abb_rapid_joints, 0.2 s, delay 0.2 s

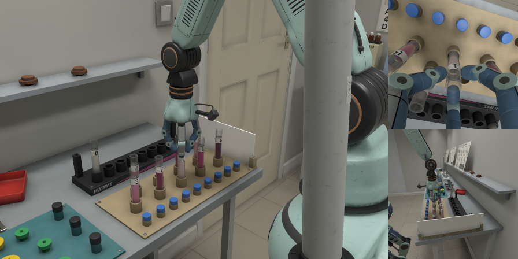R joints 0 21 123 0 28 -75, 384 4 113, 0 0 -100, 25 97 0, 22, tips 0 -18 146, 17 10 146, -16 9 147. Torso joints 282. Base. Camera -225 615 546, 62 -67 -40, -73 -68 1
MoveAbsJ [-0.5,21.2,123.5,0.3,27.9,-75.2], vmax, fine, tool0;
g_MoveTo 21.7;
Set_thumb [0.0,-17.9,146.5];
Set_index [17.2,10.0,146.3];
Set_middle [-16.3,9.3,146.6];
Set_torso [281.8];
Set_base [0.0,0.0,0.0];

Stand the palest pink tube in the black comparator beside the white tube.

MoveAbsJ [-0.4,21.6,123.4,0.3,27.7,-75.3], vmax, fine, tool0;
g_MoveTo 1.7;
Set_thumb [0.0,-10.9,144.9];
Set_index [10.4,6.2,144.7];
Set_middle [-8.5,5.4,144.1];
Set_base [-0.1,-0.2,0.0];
